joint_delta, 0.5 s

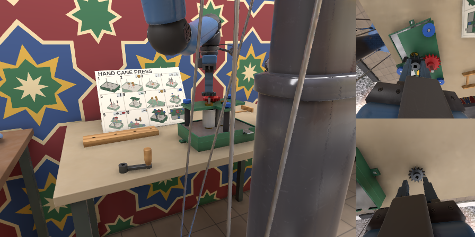R joints 35 -4 86 0 -82 -35, 339 -400 61, -1 0 -100, 0 -100 0, 39. L joints -48 11 94 0 -106 108, 359 -98 205, -1 0 -100, 87 -50 -1, 23. Torso joints 845. Base. Camera -353 331 337, 88 -37 -29, -39 -92 -2

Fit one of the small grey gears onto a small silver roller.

L499499500501502501477 B500500500
